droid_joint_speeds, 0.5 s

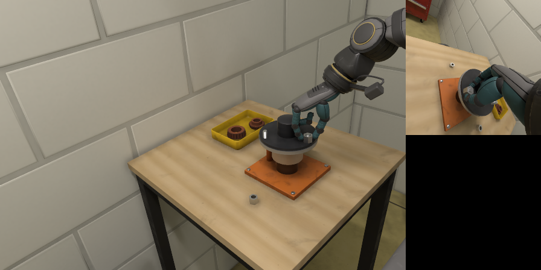R joints -30 -16 -34 131 27 38 -62, 395 41 125, -1 0 -100, 78 62 0, 7, tips 11 25 104, 14 54 105, 5 36 56. Torso joints 448. Base. Camera 67 562 504, 69 -52 -51, -65 -75 -12

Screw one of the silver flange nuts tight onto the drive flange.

[0.09, 1.05, -0.18, -0.89, 0.34, 1.60, -1.98, 0.86, 0.001, -0.007, 0.000, 0.000, 0.005, 0.000, 0.000, 0.000, 0.000, 0.000, 0.000, 0.000, 0.000]
